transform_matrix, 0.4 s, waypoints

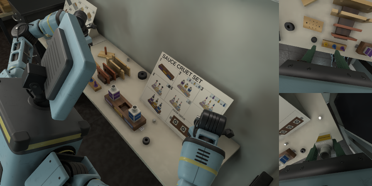R 480 -452 174, 1 1 -100, -30 -95 -2, 46. L 473 358 170, 0 0 -100, 0 -100 0, 62. Base. Camera 82 -590 897, 44 52 -73, 77 -63 1
right matrix: 0.954 -0.300 0.005 0.480 -0.300 -0.954 0.014 -0.452 0.001 -0.015 -1.000 0.174; gripper: 0.046
left matrix: 1.000 0.000 0.000 0.473 0.000 -1.000 0.001 0.358 0.000 -0.001 -1.000 0.170; gripper: 0.062
base: 0.000 0.000 0.000

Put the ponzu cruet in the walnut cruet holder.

right matrix: 0.979 -0.205 0.003 0.475 -0.205 -0.979 0.008 -0.309 0.001 -0.008 -1.000 0.198; gripper: 0.033
left matrix: 1.000 0.000 0.000 0.473 0.000 -1.000 0.001 0.359 0.000 -0.001 -1.000 0.170
